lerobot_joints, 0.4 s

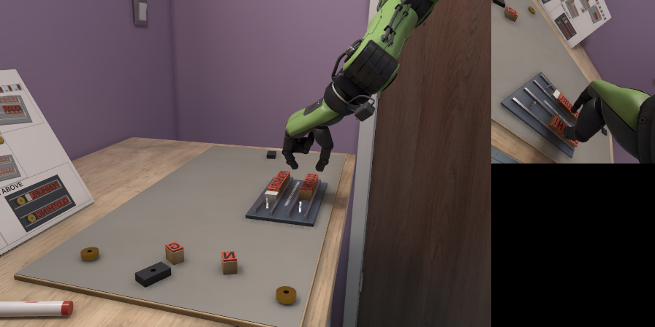R joints -35 47 112 -86 83, 211 -478 90, -32 -14 -94, 43 -90 -1, 19, tips 15 23 124, 15 71 125, 6 43 74, -10 40 66. Torso joints 937. Base. Camera 846 -51 320, -70 -65 -29, -68 73 0
{"j1.pos": -35.4, "j2.pos": 47.2, "j3.pos": 112.0, "j4.pos": -85.8, "j5.pos": 82.7, "grip.pos": 20, "thumb_x.pos": 15.3, "thumb_y.pos": 23.0, "thumb_z.pos": 124.2, "index_x.pos": 15.4, "index_y.pos": 70.8, "index_z.pos": 125.5, "middle_x.pos": 6.1, "middle_y.pos": 43.5, "middle_z.pos": 73.9, "ring_x.pos": -9.9, "ring_y.pos": 40.3, "ring_z.pos": 66.0, "t1.pos": 936.5, "forward.pos": 0.0, "left.pos": 0.0, "turn_left.pos": 0.0}

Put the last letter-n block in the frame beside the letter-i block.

{"j1.pos": -35.6, "j2.pos": 48.1, "j3.pos": 110.5, "j4.pos": -85.4, "j5.pos": 88.7, "grip.pos": 20, "thumb_x.pos": 15.4, "thumb_y.pos": 23.6, "thumb_z.pos": 124.3, "index_x.pos": 15.4, "index_y.pos": 70.5, "index_z.pos": 125.4, "middle_x.pos": 6.6, "middle_y.pos": 43.3, "middle_z.pos": 73.9, "ring_x.pos": -9.9, "ring_y.pos": 40.3, "ring_z.pos": 66.1, "t1.pos": 936.5, "forward.pos": 0.0, "left.pos": 0.0, "turn_left.pos": 0.0}
